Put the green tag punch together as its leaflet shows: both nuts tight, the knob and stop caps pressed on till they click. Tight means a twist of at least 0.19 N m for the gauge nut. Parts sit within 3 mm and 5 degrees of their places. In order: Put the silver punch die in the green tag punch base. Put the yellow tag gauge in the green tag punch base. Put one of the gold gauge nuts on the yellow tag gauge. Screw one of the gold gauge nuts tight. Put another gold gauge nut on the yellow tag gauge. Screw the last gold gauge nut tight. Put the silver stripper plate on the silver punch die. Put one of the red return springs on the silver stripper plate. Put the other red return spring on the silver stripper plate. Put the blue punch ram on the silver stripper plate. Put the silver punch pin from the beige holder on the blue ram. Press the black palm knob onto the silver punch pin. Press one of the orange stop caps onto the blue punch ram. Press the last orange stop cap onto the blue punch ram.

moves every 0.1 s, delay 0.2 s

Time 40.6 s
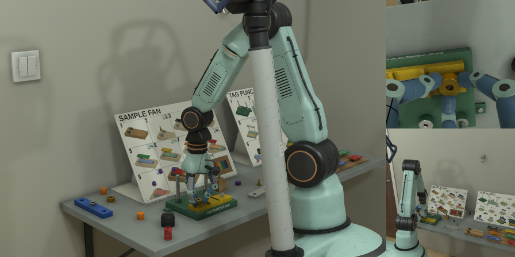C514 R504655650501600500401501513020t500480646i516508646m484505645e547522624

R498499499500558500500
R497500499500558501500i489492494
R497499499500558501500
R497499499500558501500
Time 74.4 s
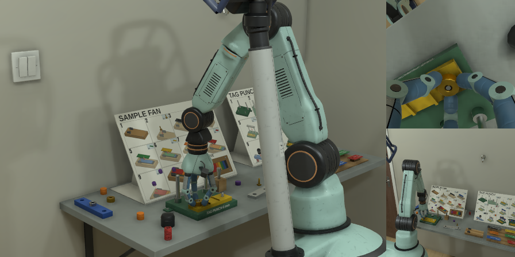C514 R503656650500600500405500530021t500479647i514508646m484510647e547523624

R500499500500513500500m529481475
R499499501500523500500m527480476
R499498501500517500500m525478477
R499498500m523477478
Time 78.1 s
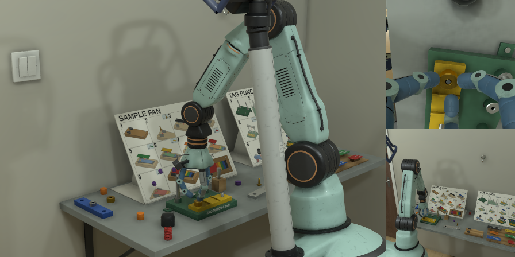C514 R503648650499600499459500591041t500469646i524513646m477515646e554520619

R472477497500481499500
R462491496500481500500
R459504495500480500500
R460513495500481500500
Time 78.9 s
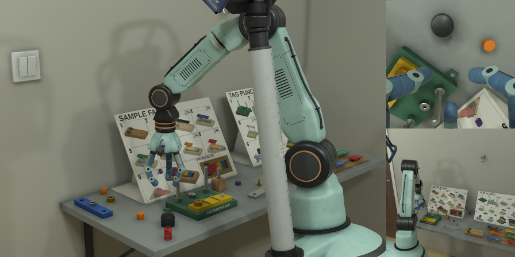C514 R477642647501600500416501554050t500466647i528516646m471517647e538526623

R468525505500485501500
R467517514500490501500
R468509523
R469503528500499501500
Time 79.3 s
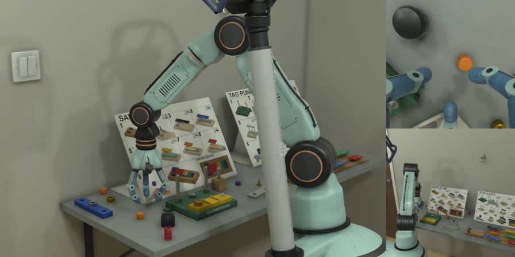C514 R463653649501600500405501532050t500466647i528516646m471517647e524535628

R469500531
R470500531
R470500531
R470500531
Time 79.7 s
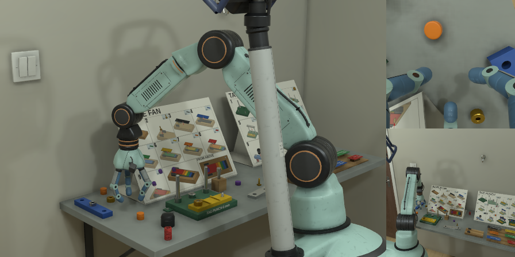C514 R449655661500600499405501530050t500466647i528516646m471517647e515545634

R471502530
R474506528
R486511519
R496514510
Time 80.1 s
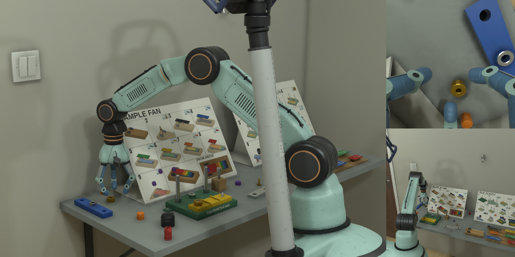C514 R437656675500600499405501530050t500466647i528516646m471517647e507558641

R501509503
hold
R500500500
hold
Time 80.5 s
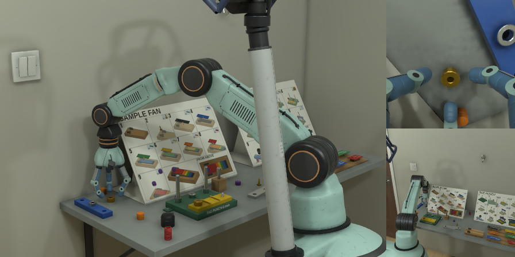C514 R435660679500600500405500530050t500466647i528516646m471517647e505561642

R500501500t500506500i495497500m506497500
R500507500t500512500i490494500m511494500
R500513501t500512500m511494500
R500512501t500512500i490494500m511493499
R500506500t500502499i497498499m504498498
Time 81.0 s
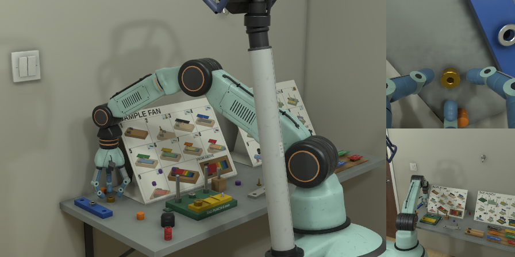C514 R435662679500600500405500530036t500474647i523513647m478513647e505563643

R500502500t500506498i492496497m508495496
R500501500t500509495i488493493m512493493
Rt500511495i486492493m513492493
Ri487492493
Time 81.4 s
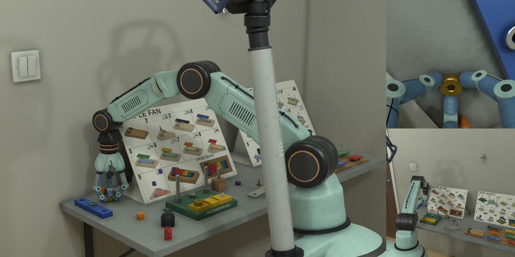C514 R435664679500600500405500530022t500481646i517510646m484509645e504563643

Rt500507497i491494496m509495496
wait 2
Ri490494495
hold
R500499500
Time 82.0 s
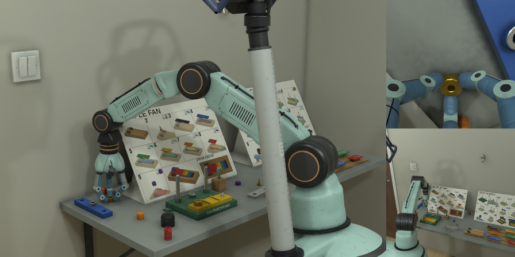C514 R435665679500600500405500530021t500482645i516509646m485509645e504563643

R500493500
R500485500500498500500
R501473499500490500500
R502462499500482500500
R505454499501477500500
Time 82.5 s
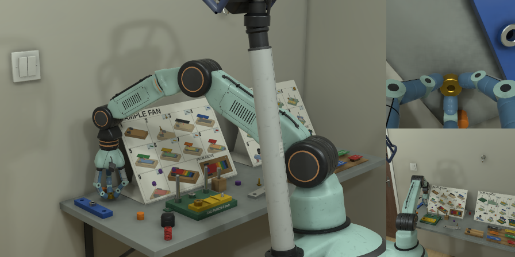C514 R435658679500600500403500524021t500482645i516509646m485509645e506560642

R508449499501474500500t500508497i489493495m510494495
R514450498500474499500t500509496i488492493m512493494
R521453498500474499500t500511495i486491492m513492493
R532464497500474499500m514492492
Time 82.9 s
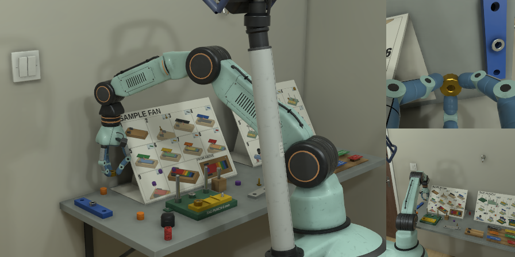C514 R439637678500600500401500486020t500481646i516509646m485508645e513550639

R541474496500474499500
R548486495500473499500
R551496495500473499500
R553502495500474499500
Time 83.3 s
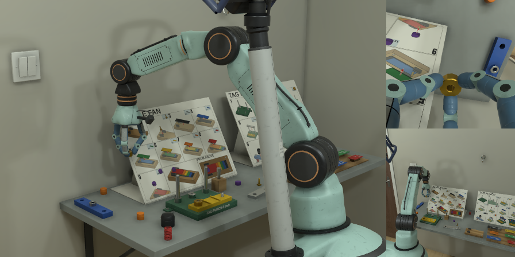C514 R455625676499600500414500449020t500482646i516509645m485508645e527536634

R552503494500474499500
R552504494500474499500
R552505495500473499500
R551507495500473499500
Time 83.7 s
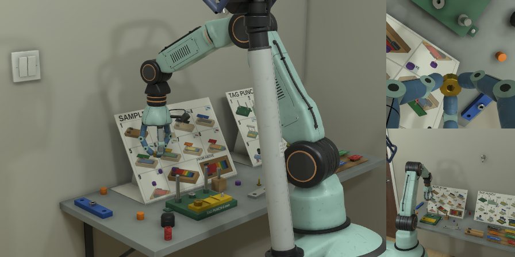C514 R478626673499600500441500419020t500482646i516509645m485508645e543525628

R551509495500474499500
R551512495501474499500
R550515495501473499500
R547520495500473499500
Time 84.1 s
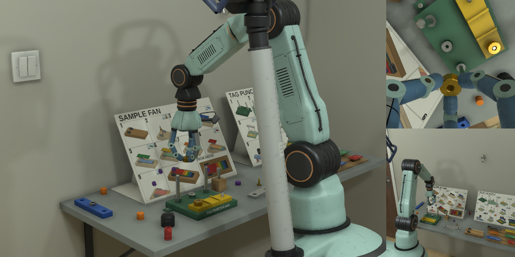C514 R501630671499600500477500403020t500482646i516509645m486508645e555520621

R543526496500474499500
R534533497501475499500
R524535498501477499500
R513530499500484499500t500512494i485491492m513492493
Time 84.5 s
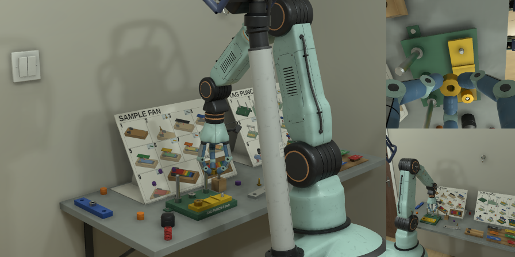C514 R519642668499600500516500401020t500481646i516509645m486508645e558519619

R505521500500491499500
R501510500
R500502499501499500500t500510496i488493494m510493495
Rt500507497i490494495m507495496
